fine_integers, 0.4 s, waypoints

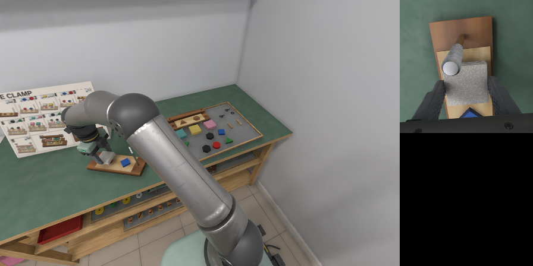R 554 347 826, 0 0 -100, 85 -53 0, 57. Base. Camera 7 118 1393, 64 -28 -72, -39 -92 0
55367,34692,82612,27445,15251,22,5702,0,0,0

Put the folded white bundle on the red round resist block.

55310,34628,81848,27442,15255,32,4920,0,24,0
